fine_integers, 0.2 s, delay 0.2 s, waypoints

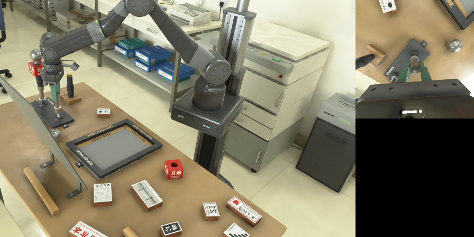R 472 -510 921, 0 0 -100, 86 51 0, 26. Base. Camera 1271 410 1609, -77 -35 -54, -48 87 12
47204,-51035,92108,15611,27256,-4,2595,0,0,0

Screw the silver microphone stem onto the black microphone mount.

47379,-50939,91908,15602,27223,-18,16,-8,28,1
